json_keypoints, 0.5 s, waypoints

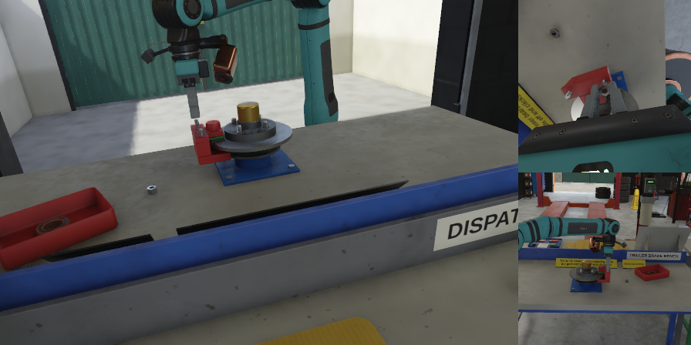R 325 -547 144, 0 0 -100, -95 31 0, 18. Camera 1168 -785 371, -82 38 -42, 45 89 -8
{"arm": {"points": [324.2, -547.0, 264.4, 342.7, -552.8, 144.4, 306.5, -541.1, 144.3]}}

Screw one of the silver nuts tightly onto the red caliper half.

{"arm": {"points": [323.7, -546.7, 245.1, 333.6, -549.8, 125.2, 314.6, -543.6, 125.1]}}
